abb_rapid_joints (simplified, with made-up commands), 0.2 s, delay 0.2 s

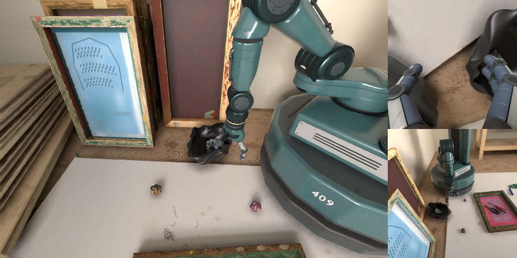R joints -35 -24 44 138 12 -2 39, 286 263 130, 0 0 -100, 99 15 0, 87, tips 0 -51 123, 10 50 123, -10 50 123. Torso joints 21. Camera 42 639 622, 57 -49 -66, -66 -75 -1
MoveAbsJ [-35.1,-24.0,44.1,137.9,11.6,-2.1,39.0], v10, fine, tool0;
g_MoveTo 86.7;
Set_thumb [0.0,-50.8,122.6];
Set_index [9.7,50.1,123.2];
Set_middle [-9.7,50.5,122.9];
Set_torso [20.6];

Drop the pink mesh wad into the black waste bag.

MoveAbsJ [-34.1,-50.3,45.4,138.2,3.8,-3.2,84.1], v600, fine, tool0;
g_MoveTo 87.2;
Set_thumb [0.0,-51.1,122.6];
Set_index [9.7,50.5,123.1];
Set_middle [-9.7,50.8,122.9];
Set_torso [17.5];
